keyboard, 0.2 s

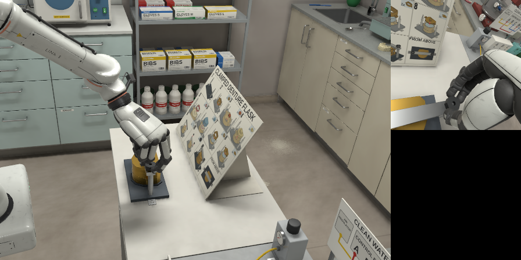R -93 695 943, 0 100 1, 90 1 -43, 21, tips 22 46 176, 34 88 178, 8 89 178, -14 61 79, -31 60 72. Base. Camera 824, 3 52 85, 100 -6 0

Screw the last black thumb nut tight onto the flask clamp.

> d1 w1 e20 x15
